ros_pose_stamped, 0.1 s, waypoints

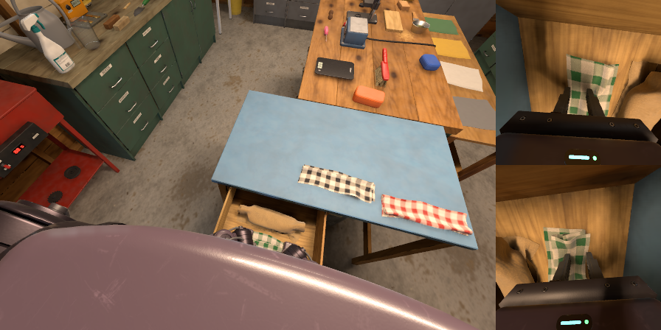R 243 -96 738, 9 0 -100, -100 1 -9, 29. L 250 70 740, 8 1 -100, 100 -1 8, 30. Base. Camera 118 18 1618, 50 14 -86, 27 -96 0
right_pose: {position: {x: 0.2428, y: -0.0958, z: 0.7382}, orientation: {x: -0.702, y: 0.711, z: -0.031, w: 0.030}}
right_gripper: {position: 0.0295}
left_pose: {position: {x: 0.2499, y: 0.0699, z: 0.7395}, orientation: {x: 0.709, y: 0.704, z: 0.032, w: 0.028}}
left_gripper: {position: 0.0300}
base: {forward: 0.0000, left: 0.0000, turn_left: 0.000}

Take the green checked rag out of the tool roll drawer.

right_pose: {position: {x: 0.2428, y: -0.0958, z: 0.7362}, orientation: {x: -0.702, y: 0.711, z: -0.026, w: 0.028}}
right_gripper: {position: 0.0255}
left_pose: {position: {x: 0.2494, y: 0.0698, z: 0.7390}, orientation: {x: 0.709, y: 0.704, z: 0.028, w: 0.026}}
left_gripper: {position: 0.0250}
